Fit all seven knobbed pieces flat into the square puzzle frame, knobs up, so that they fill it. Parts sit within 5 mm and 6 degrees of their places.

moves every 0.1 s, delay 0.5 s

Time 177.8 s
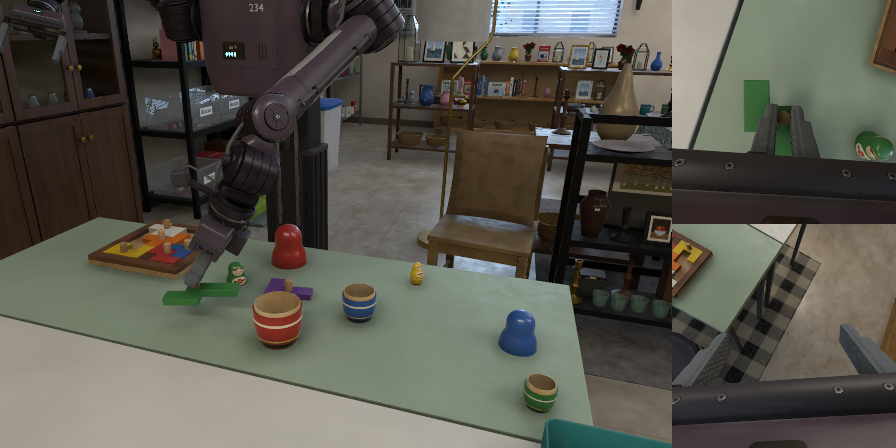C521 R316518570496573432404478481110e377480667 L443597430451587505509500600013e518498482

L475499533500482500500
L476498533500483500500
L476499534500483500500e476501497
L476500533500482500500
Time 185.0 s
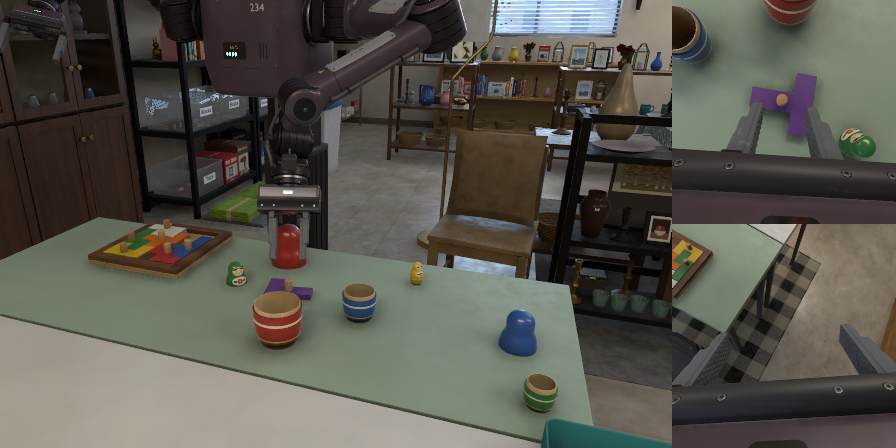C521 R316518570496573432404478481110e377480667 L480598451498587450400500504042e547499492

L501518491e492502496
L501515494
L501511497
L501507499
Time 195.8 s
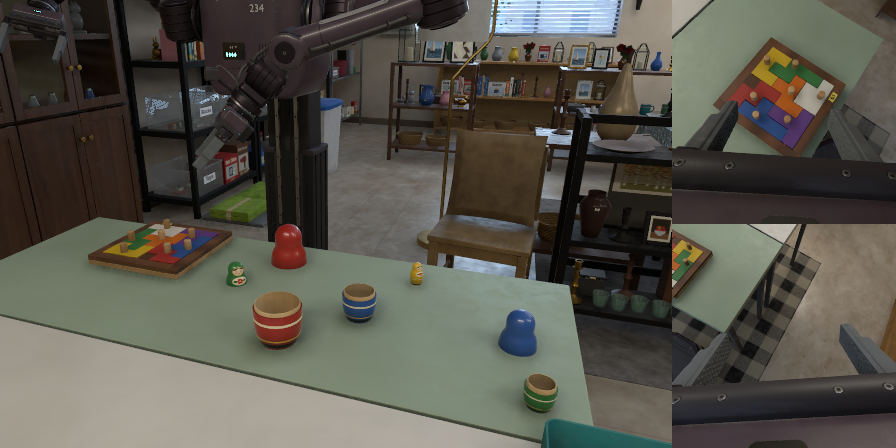C521 R316518570496573432404478481110e377481667 L432565498434574487481500598090e548490493

hold
hold
hold
hold
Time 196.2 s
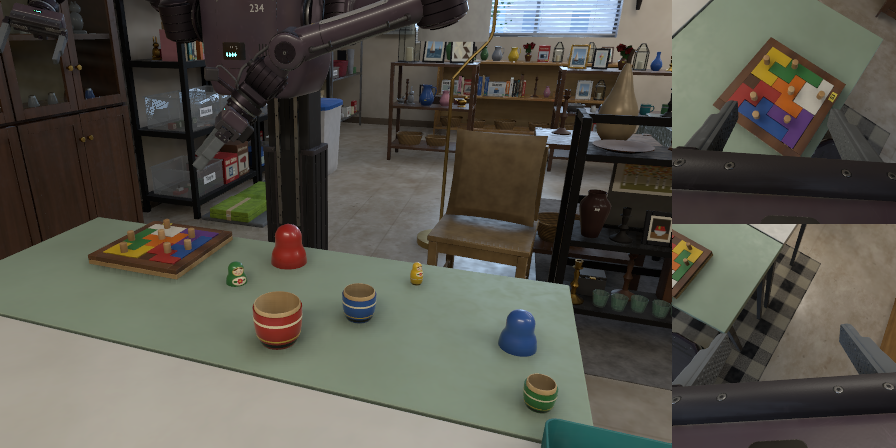C521 R316518570496573432404478481110e377481667 L432565498434574487481500598090e548490493

hold
hold
hold
hold
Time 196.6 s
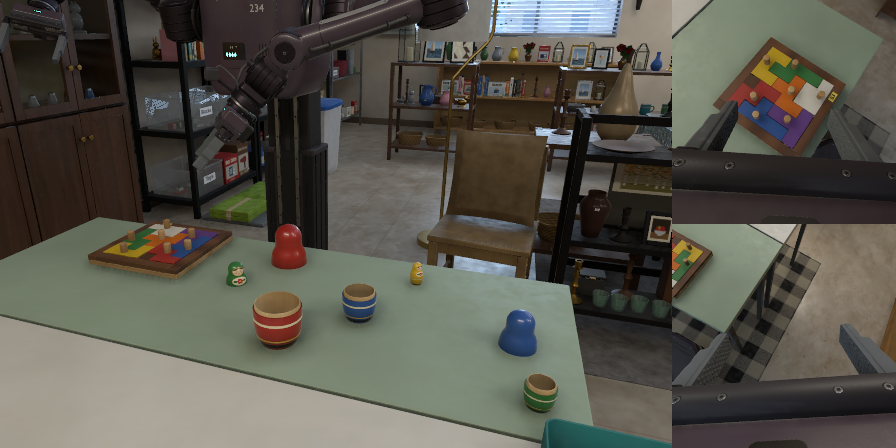C521 R316518570496573432404478481110e377481667 L432565498434574487481500598090e548490493

done
